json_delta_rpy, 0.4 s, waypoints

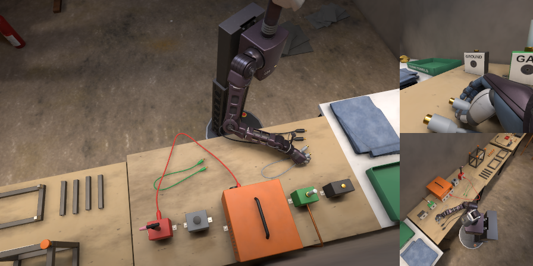R 536 -74 865, 33 66 -68, 94 -28 19, 17, tips 13 21 104, 20 52 105, 6 49 106, -8 34 55, -18 33 50. Base. Camera 520 -786 2123, -35 27 -90, 66 75 -3

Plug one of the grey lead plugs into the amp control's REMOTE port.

{"arm": {"position": {"x": -2.8, "y": -4.9, "z": 85.1}, "rotation": {"roll": 0.3, "pitch": 0.3, "yaw": 0.0}, "grip": 0.00, "thumb": {"thumb_x": 0.3, "thumb_y": 13.8, "thumb_z": -2.8}, "index": {"index_x": -1.2, "index_y": -4.6, "index_z": -1.0}, "middle": {"middle_x": -0.8, "middle_y": -5.2, "middle_z": -3.1}, "ring": {"ring_x": 0.0, "ring_y": 0.0, "ring_z": -3.0}, "little": {"little_x": 1.0, "little_y": 0.0, "little_z": -2.4}}}
